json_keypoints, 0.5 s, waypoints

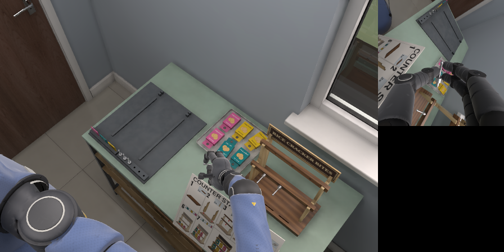R 569 -388 341, 40 56 -73, 71 32 63, 4, tips 0 -14 176, 15 13 178, -15 12 178. Base. Camera 18 -694 1620, 43 31 -85, 52 -85 -4
{"arm": {"points": [521.0, -454.6, 428.4, 560.2, -391.9, 333.2, 577.3, -384.0, 348.5], "thumb": [0.0, -14.3, 176.3], "index": [15.2, 12.6, 177.5], "middle": [-15.2, 12.3, 178.1]}, "base": [0.0, 0.0, 0.000]}

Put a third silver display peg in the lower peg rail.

{"arm": {"points": [567.5, -587.8, 445.8, 591.1, -556.2, 332.0, 601.5, -541.1, 340.2], "thumb": [0.0, -6.7, 172.9], "index": [15.2, 8.7, 176.1], "middle": [-15.2, 5.5, 175.4]}}
